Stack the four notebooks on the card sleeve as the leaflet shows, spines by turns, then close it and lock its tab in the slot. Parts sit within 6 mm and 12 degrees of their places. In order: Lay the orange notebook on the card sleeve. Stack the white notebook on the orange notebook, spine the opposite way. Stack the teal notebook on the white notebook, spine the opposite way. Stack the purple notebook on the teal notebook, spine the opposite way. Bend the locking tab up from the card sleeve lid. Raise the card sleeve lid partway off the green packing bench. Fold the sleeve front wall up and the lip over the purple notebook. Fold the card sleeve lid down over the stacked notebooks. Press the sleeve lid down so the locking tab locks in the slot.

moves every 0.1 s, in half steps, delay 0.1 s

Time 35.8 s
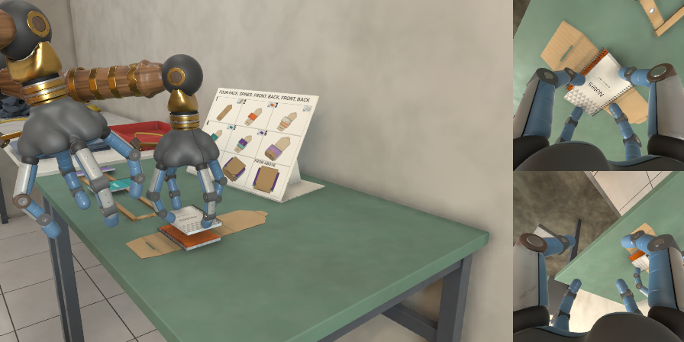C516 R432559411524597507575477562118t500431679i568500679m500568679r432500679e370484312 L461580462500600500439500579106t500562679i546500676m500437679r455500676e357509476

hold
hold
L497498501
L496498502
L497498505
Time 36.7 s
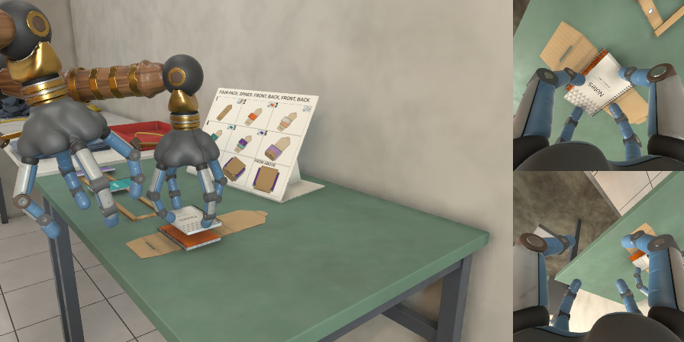C516 R432559411524597507575477562118t500431679i568500679m500568679r432500679e370484312 L461580462500600500439500579106t500562679i546500676m500437679r455500676e358509476

L499514502
L499528502
L499526502
L499518502t500489498
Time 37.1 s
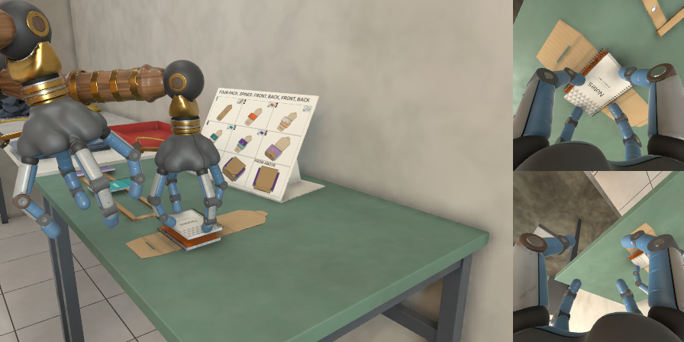C516 R432559411524597507575477562118t500431679i568500679m500568679r432500679e370484312 L461584462500600500439500579106t500562679i546500676m500437679r455500676e358509476

Lt500493499i506500502m500511498r494500501
Lt500501500i516500503m500501499r483500502
L497498501t500507500i522500502m500494499r477500502
Lt500508500i518500501m500493499r481500501
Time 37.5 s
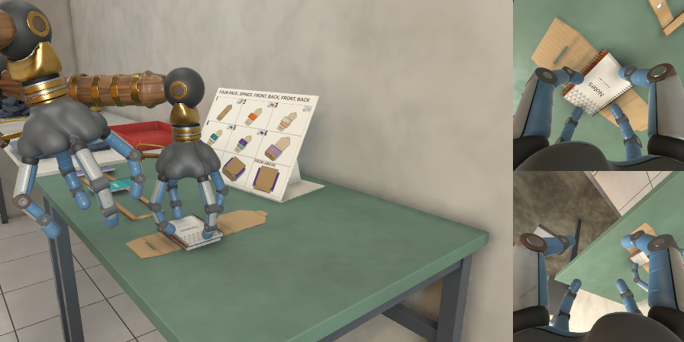C516 R432559411524597507575477562118t500431679i568500679m500568679r432500679e370484312 L462587462500600500439500579106t500563679i552500678m500437679r449500677e358509476

hold
Lt500502500m500497500
hold
hold
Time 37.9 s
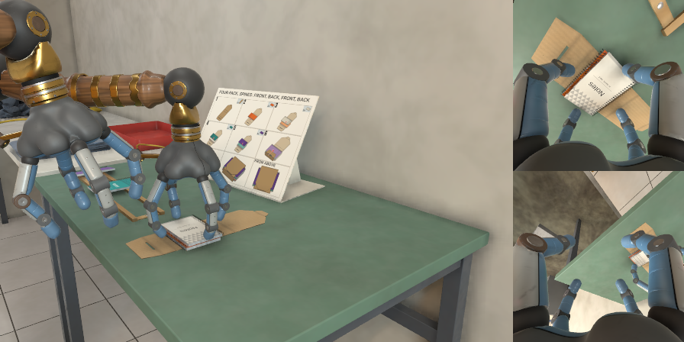C516 R432559411524597507575477562118t500431679i568500679m500568679r432500679e370484312 L461587462500600500439500579120t500570679i569500679m500431678r431500678e358509476

hold
L497472505
L492448514498498499500e493502500
L477444538500490493500
R498498503 L463448562499484486500
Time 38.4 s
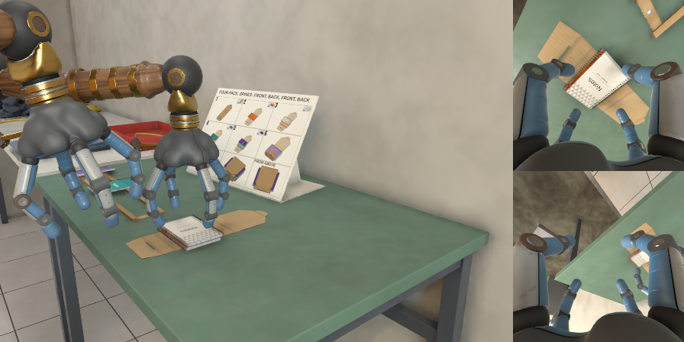C516 R432559411524597507575477562118t500431679i568500679m500568679r432500679e370484312 L461581463501600500438501579120t500570679i570500679m500430679r430500678e357509477

R492498516 L461460568496484484500
R489500530 L466476564495488485500
R490504536 L469484559495488485500
R487504548499500502500 L467486562496486484500e449498619
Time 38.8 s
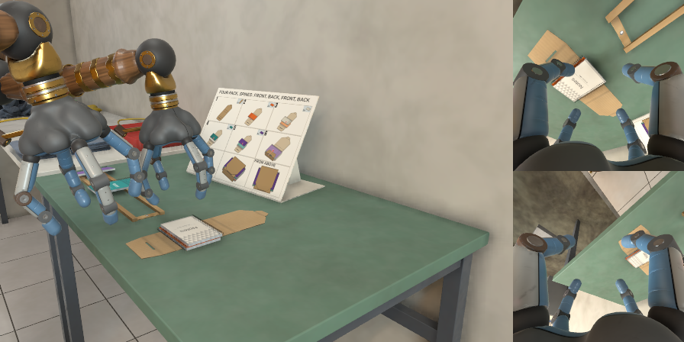C516 R430559415524597507575477562118t500431679i568500679m500568679r432500679e371485314 L454572478514599499430511571120t500570679i570500679m500430679r430500678e344514500

R479506569 L458488573494482482500e436490613
R472508586498500503500 L450490582494480487500e429482609
R470508596497500505500 L446492589495478492500
R468508602499500506500 L448492594497476498500
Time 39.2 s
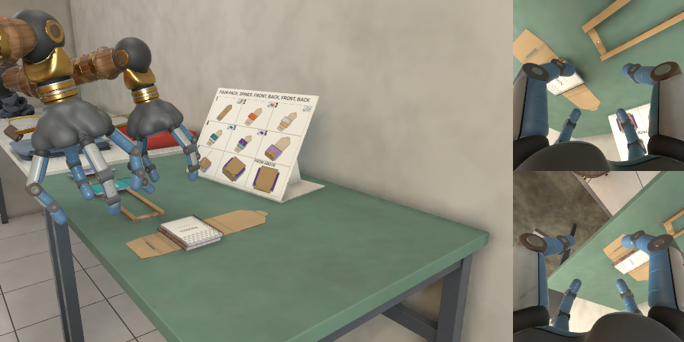C516 R426561431521598506576480562118t500431679i568500679m500568679r432500679e375493327 L445569494526597499423521560120t500570679i570500679m500430679r430500678e331512527

R468508602499500506500 L449492596499476502500
R471508602500500504500 L451492592499474502500
R469508601500500504500 L451492592501474503500e449478537
R470508596498500503500e476536609 L451492589501476503500e453480532
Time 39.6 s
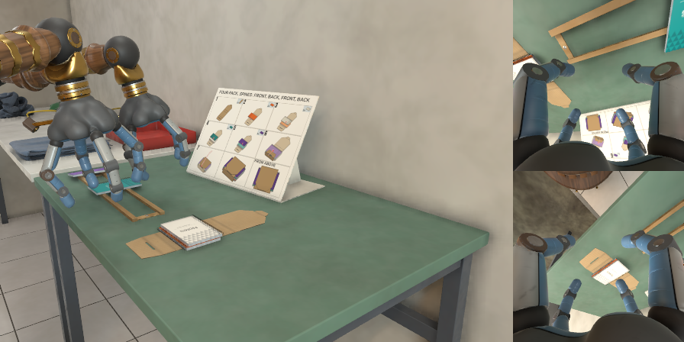C516 R420563452516598505577484562118t500431679i568500679m500568679r432500679e376503350 L436567513526597502413522545120t500570679i570500679m500430679r430500678e317507540

R473508587500500504500 L457492579501478503500e457484521
R478506575500500504500 L461492568501478503500e464486513
R481504563e464518579 L467492559502482501500
R482504552502500501500 L473494549502486501500
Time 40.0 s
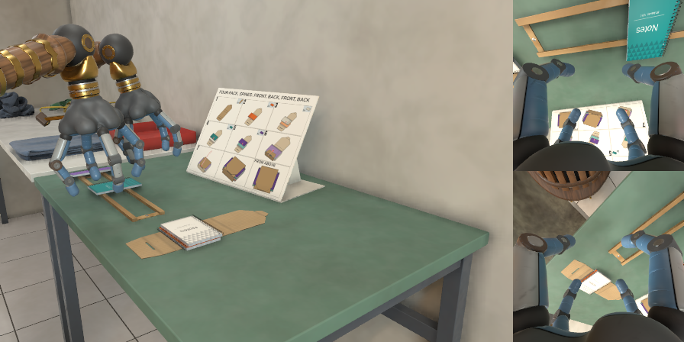C516 R414565473511599503577490563118t500431679i568500679m500568679r432500679e370510372 L425566533524597507406521527120t500570679i570500679m500430679r430500678e307503546

R486504543502500501500 L475494541502486501500
R490502540500500500500e537488527 L477494538502488501500
R489502545501498503500e561480523 L477496538500488500500
R486502554e576472529 L474494547500486500500
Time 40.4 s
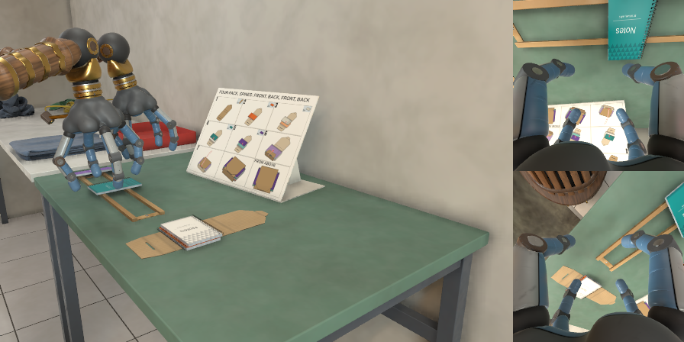C516 R411566482510600502578491562118t500431679i568500679m500568679r432500679e371510383 L420565542522597510404520519120t500570679i570500679m500430679r430500678e301500547

R482504561501500503500e582466538 L469494556502484501500
R480504567501500505500e582460550 L465494561502482501500
R477504577501500505500e584450565 L460492569502480501500
R473506587501500505500e582440580 L455490578502478501500
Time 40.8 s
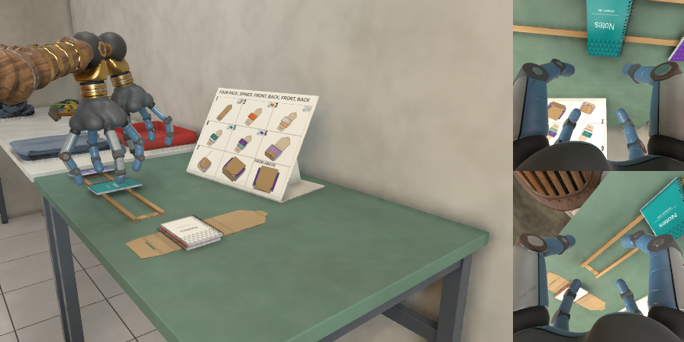C516 R407568499506600501578494563118t500431679i568500679m500568679r432500679e388503392 L413564556520597513402520505120t500570679i570500679m500430679r430500678e295498548

R473506591500500507500e557444591 L453490581502476501500
R473508591502500508500e525458594 L455492582503478502500
R472510593503498507500e503464595 L454490584503478502500
R471514595501498505500e492462603 L450490587505476503500
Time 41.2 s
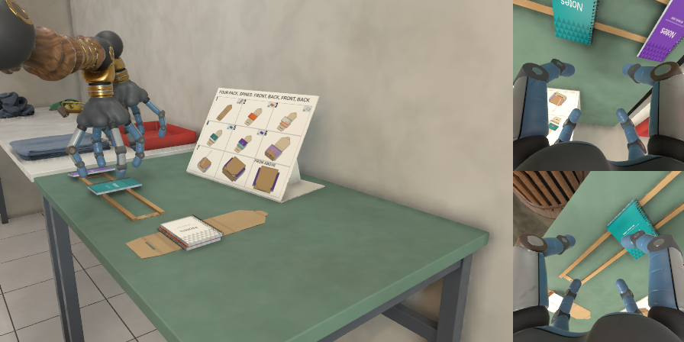C516 R401570517502600500578499563118t500431679i568500679m500568679r432500679e401491413 L405563573517597517402519490120t500570679i570500679m500430679r430500678e289495547

R473520591501500505500e482460604 L448490590506476501500
R475526583502500504500e473462596 L451490589504478500500
R483528560503500502500 L453490586504482498500
R491528530 L455492578504484498500
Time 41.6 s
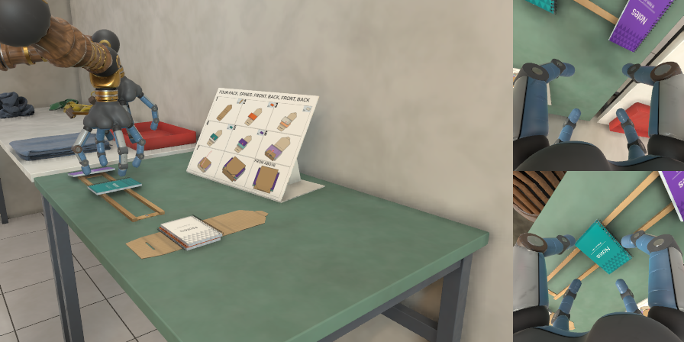C516 R394576539498600498578503563118t500431679i568500679m500568679r432500679e397482436 L392561596512597523406519471120t500570679i570500679m500430679r430500678e285494547

R500522507 L463492562504488498500
L475492541
R500500496 L487494522
R499498497 L495498509
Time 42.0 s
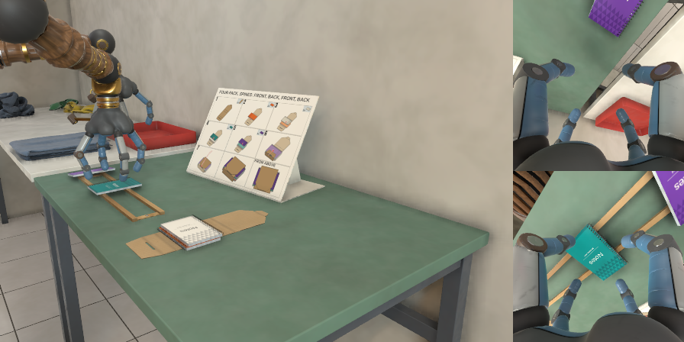C516 R394580542498600499578502563118t500431679i568500679m500568679r432500679e393481441 L386559609512596525409520465120t500570679i570500679m500430679r430500678e283492547

R498498499500500500500
hold
hold
hold
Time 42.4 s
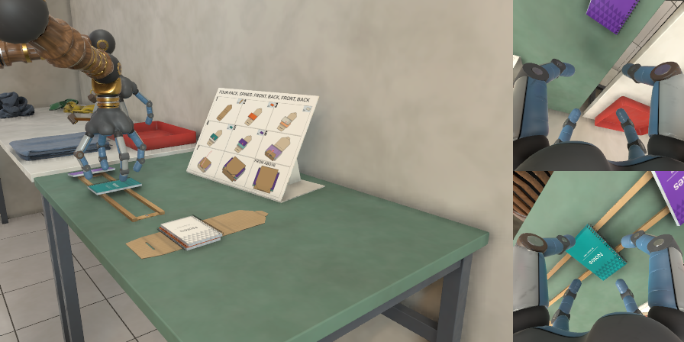C516 R394579542498600500578502563118t500431679i568500679m500568679r432500679e393481441 L385559610512596525408520465120t500570679i570500679m500430679r430500678e283492547

L498496496
R500498496 L499496495
L500498493e499496506
L499498495e499496506
hold
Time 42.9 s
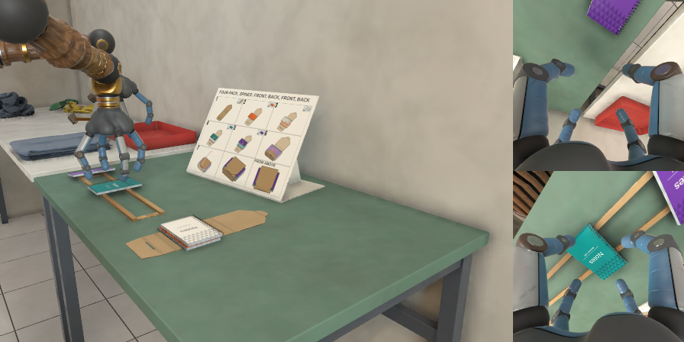C516 R394579541498600500578502563118t500431679i568500679m500568679r432500679e394481441 L386559609512596525408521465120t500570679i570500679m500430679r430500678e282492547

hold
R498518496503500499500
R497536493505500499500
R496536495
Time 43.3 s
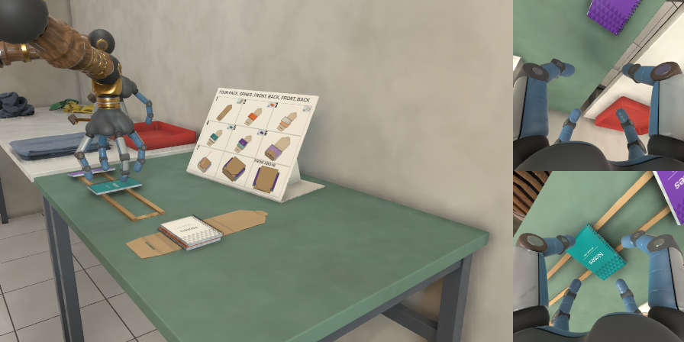C516 R394581541498600500578502563118t500431679i568500679m500568679r432500679e393481441 L385559609512596525408521465120t500570679i570500679m500430679r430500678e282491548

R498524496
R498512496501500498500
hold
hold
